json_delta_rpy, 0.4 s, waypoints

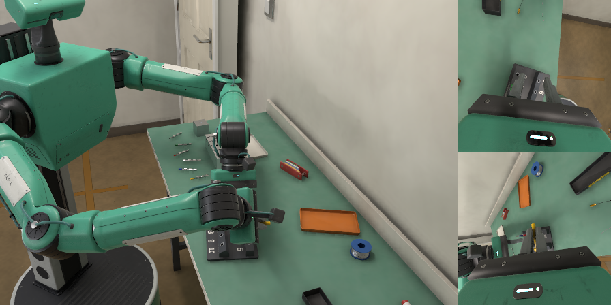R 797 -145 208, 12 72 -68, 38 -67 -64, 7. L 689 -58 128, 22 -39 -89, -77 -63 8, 41. Camera 1077 -870 857, -38 77 -51, 89 45 1

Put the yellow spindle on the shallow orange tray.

{"right": {"position": {"x": -0.2, "y": -0.1, "z": 0.3}, "grip": 0.00}, "left": {"position": {"x": -0.8, "y": -20.2, "z": 33.0}, "rotation": {"roll": -16.5, "pitch": 5.4, "yaw": 19.0}, "grip": 0.23}}
